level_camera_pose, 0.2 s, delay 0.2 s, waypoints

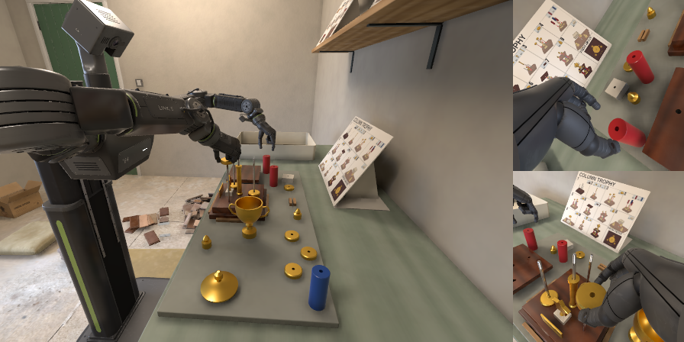R -85 234 677, -10 86 49, 98 1 19, 25, tips 13 11 105, 13 60 105, 5 37 56, -8 35 49, -18 34 45. L 47 300 1032, 0 100 0, -83 0 56, 33, tips 13 -8 105, 13 -71 106, 5 -37 62, -8 -34 56, -18 -33 50. Base. Camera 440, 0 37 93, 100 0 0
R479558419490586549598501519025t500500500i500500500m500500500r500500500l500500500 L512575508500600500417500556033t500500500i500500500m500500500r500500500l500500500 B500500500

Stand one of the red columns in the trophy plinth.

R479561419491587549598500518011t501507499i501494499m500500499 L512575508500600500417500556034r500501500 B501499500
